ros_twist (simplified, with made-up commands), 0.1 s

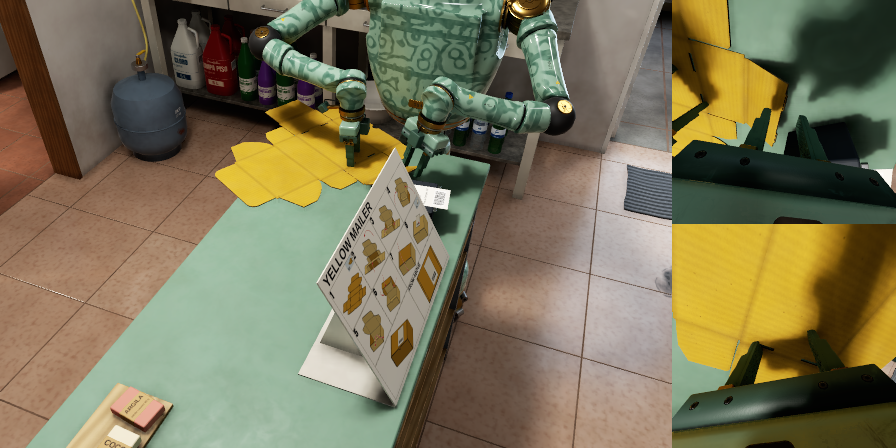R 373 -116 15, -1 6 -100, -99 -14 0, 64. L 433 67 61, 11 -22 -97, 48 86 -14, 36. Base. Camera 1687 355 950, -71 -28 -65, -38 93 1

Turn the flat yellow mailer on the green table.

right_twist: {linear: {x: 0.000, y: 0.000, z: 0.000}, angular: {x: 0.00, y: 0.00, z: 0.00}}
right_gripper: {position: 0.064}
left_twist: {linear: {x: 0.003, y: -0.003, z: 0.001}, angular: {x: 0.00, y: 0.00, z: 0.00}}
left_gripper: {position: 0.036}
cmd_vel: {linear: {x: 0.000, y: 0.000}, angular: {z: 0.00}}
